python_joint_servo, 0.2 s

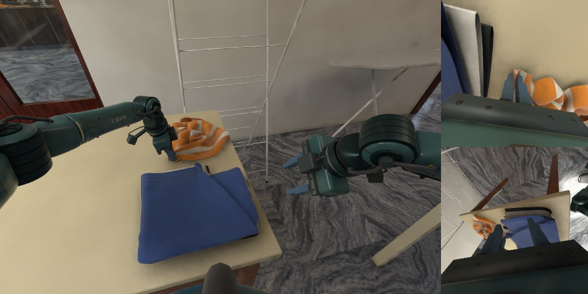R joints 74 65 -75 132 -109 66 -26, 417 -165 298, 40 35 -85, -91 1 -42, 53. L joints 82 22 -97 50 -81 69 -50, 625 169 175, 7 -19 -98, 97 25 3, 6. Torso joints 381. Base. Head 0 40. Camera 114 0 649, 76 0 -64, 0 -100 0
right.servo_j([1.289, 1.138, -1.305, 2.305, -1.894, 1.153, -0.454])
right.gripper.move(0.053)
left.servo_j([1.431, 0.387, -1.694, 0.868, -1.418, 1.201, -0.875])
left.gripper.move(0.006)
torso.move(0.381)
base.move(0.000, 0.000, 0.000)
head.move(-0.001, 0.700)

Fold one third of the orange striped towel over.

left.servo_j([1.451, 0.433, -1.696, 0.932, -1.437, 1.183, -0.862])
left.gripper.move(0.001)
head.move(0.001, 0.700)
